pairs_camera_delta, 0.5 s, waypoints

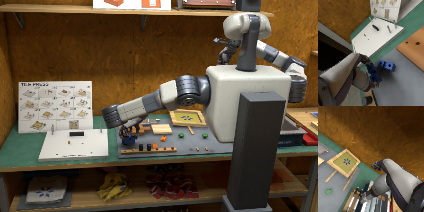R 359 -209 1880, -4 93 36, -17 -36 92, 96, tips 15 -12 123, 21 106 124, 4 106 125, -13 107 122, -28 104 102. L -156 165 1788, -4 93 36, 99 0 10, 51, tips 15 -13 124, 23 -79 125, 6 -79 125, -10 -42 56, -22 -42 51. Base. Camera 869, 4 -93 -36

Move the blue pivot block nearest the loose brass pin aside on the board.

R: position x=+0 y=+0 z=+0 | L: position x=+67 y=-57 z=+39 rotation rx=-0.6 ry=+17.2 rz=+6.6 grip=-15 thumb thumb_x=+1 thumb_y=-22 thumb_z=-3 index index_x=-1 index_y=+11 index_z=-1 middle middle_x=-1 middle_y=+12 middle_z=-2 ring ring_x=+0 ring_y=+0 ring_z=+0 little little_x=+1 little_y=+1 little_z=+1 | base forward=+0 left=+0 turn_left=+0.0
